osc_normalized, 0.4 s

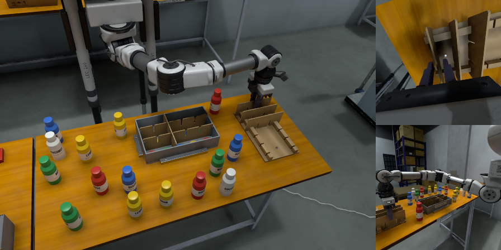R 576 469 62, 0 0 -100, 100 -1 0, 23. Base. Camera 1255 -124 824, -62 28 -73, 34 94 6

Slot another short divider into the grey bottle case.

[0.000, 0.000, 0.000, 0.000, 0.000, 0.000, 1.00, 0.000, 0.000, 0.000]
